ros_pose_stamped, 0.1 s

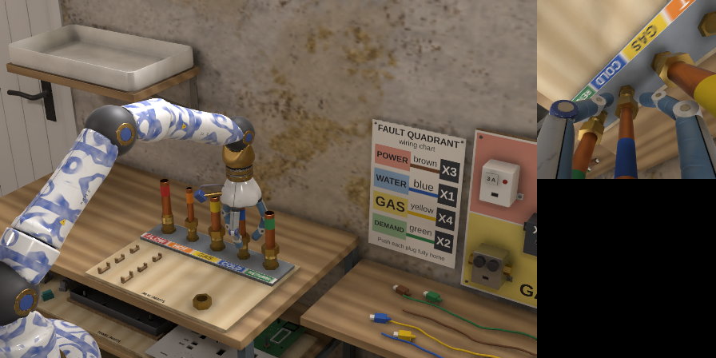R 635 -74 72, 0 -1 -100, 95 30 0, 39, tips 0 -28 146, 24 14 146, -24 14 146. Base. Camera -629 -1033 994, 74 51 -44, 56 -83 -2
pose: {position: {x: 0.6352, y: -0.0743, z: 0.0719}, orientation: {x: 0.592, y: 0.806, z: -0.004, w: 0.002}}
gripper: {position: 0.0392}
thumb: {thumb_x: 0.0000, thumb_y: -0.0276, thumb_z: 0.1463}
index: {index_x: 0.0240, index_y: 0.0139, index_z: 0.1459}
middle: {middle_x: -0.0239, middle_y: 0.0137, middle_z: 0.1464}
base: {forward: 0.0000, left: 0.0000, turn_left: 0.000}

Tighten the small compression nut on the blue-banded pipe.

pose: {position: {x: 0.6353, y: -0.0745, z: 0.0728}, orientation: {x: 0.375, y: 0.927, z: -0.004, w: -0.001}}
gripper: {position: 0.0319}
thumb: {thumb_x: 0.0000, thumb_y: -0.0236, thumb_z: 0.1463}
index: {index_x: 0.0210, index_y: 0.0119, index_z: 0.1459}
middle: {middle_x: -0.0199, middle_y: 0.0117, middle_z: 0.1464}
